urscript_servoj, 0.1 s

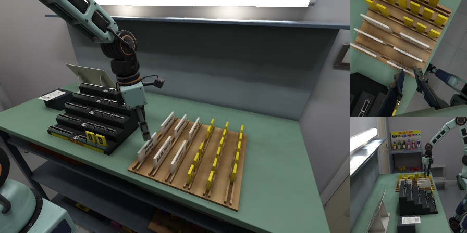R joints -8 8 -23 127 -4 39 38, 398 -115 142, 9 -12 -99, -76 -65 1, 30. Torso joints 373. Base. Camera -7 -391 505, 78 32 -53, 39 -92 1
servoj([-0.1466, 0.1365, -0.4009, 2.2238, -0.0693, 0.6737, 0.6693])
rq_move(200)
set_torso([0.373])
set_base([0.000, 0.000, 0.0000])

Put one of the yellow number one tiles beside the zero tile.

servoj([0.0045, 0.1772, -0.4082, 2.1771, 0.0158, 0.6479, 0.2861])
